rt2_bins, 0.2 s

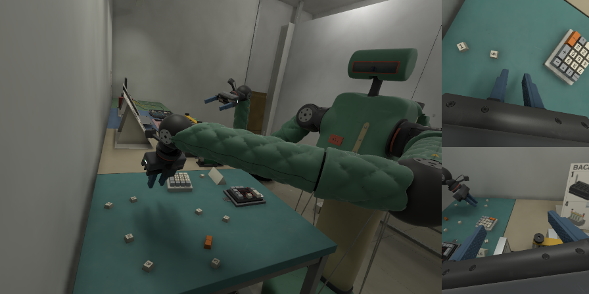R 564 -468 295, 93 13 -35, 18 -98 12, 110. L 921 -139 75, 7 -43 -90, -98 -18 1, 26. Base. Camera 1094 442 391, -54 -80 -28, -84 51 15

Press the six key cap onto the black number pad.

0 128 128 128 128 128 128 0 158 118 119 128 127 134 195 128 128 128
